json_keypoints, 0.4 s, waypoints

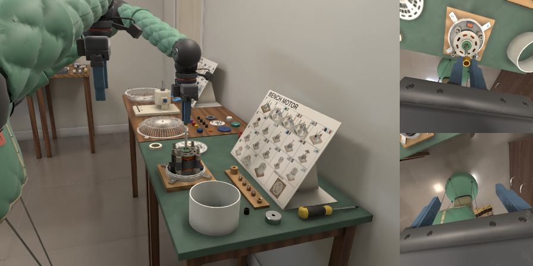R 453 -184 369, 0 0 -100, 0 -100 0, 110. L 692 23 218, 0 0 -100, 9 -100 0, 15. Camera 511 -947 540, 21 91 -35, 98 -22 3
{"right": {"points": [453.5, -183.6, 488.7, 453.3, -118.6, 368.7, 453.2, -248.6, 368.7]}, "left": {"points": [692.4, 23.4, 337.7, 693.8, 6.3, 217.7, 690.9, 40.7, 217.8]}}

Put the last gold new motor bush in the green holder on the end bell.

{"right": {"points": [453.7, -183.2, 488.5, 453.6, -118.4, 368.4, 453.6, -248.4, 368.6]}, "left": {"points": [693.5, 24.3, 297.0, 694.3, 13.8, 177.0, 692.5, 34.1, 176.9]}}
